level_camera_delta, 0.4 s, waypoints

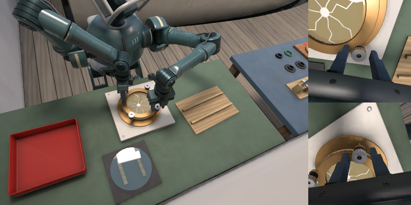R -69 712 500, -1 100 0, -11 -1 99, 41. L 99 714 432, -1 100 0, 94 1 33, 41. Base. Camera 1652, 10 84 53, 99 -11 0

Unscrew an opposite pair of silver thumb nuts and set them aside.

R500500500501500499460 L499499499500500500460 B500500500
